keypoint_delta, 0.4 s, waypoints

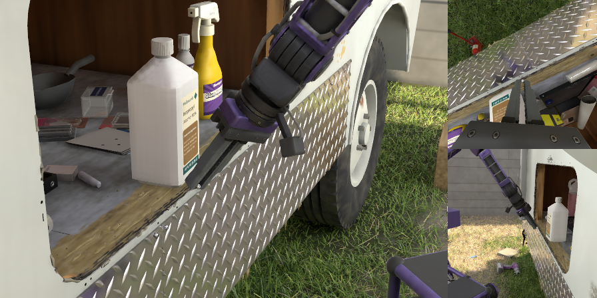R -36 414 914, -55 81 18, -71 -35 -61, 7. Camera 461, 0 37 93, 100 0 0

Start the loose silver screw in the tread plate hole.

R609567622421432488439424491
